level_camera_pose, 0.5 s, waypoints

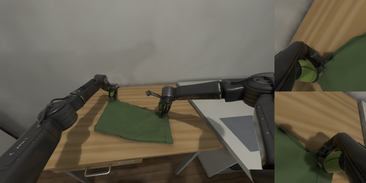R 157 511 428, -7 98 -19, 31 21 93, 0, tips 16 48 121, 19 58 126, 4 53 124, -13 51 122, -28 52 109. L -187 514 557, -8 98 -19, -35 -21 -91, 0, tips 16 -45 122, 19 -59 125, 4 -54 124, -13 -51 122, -27 -53 110. Base. Head -6 38. Camera 1325, 0 61 79, 100 0 0
R539628357493598481531521593000t500500500i500500500m500500500r500500500l500500500 L453628389492598481465479409000t500500500i500500500m500500500r500500500l500500500 B500500500 E500500

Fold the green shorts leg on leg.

R539627357493598481532521593010t499485503i502501499m500507501r500509500l501508500 L453628390492598481465479409010t499512503i501499499m500494501r500493500l500494500
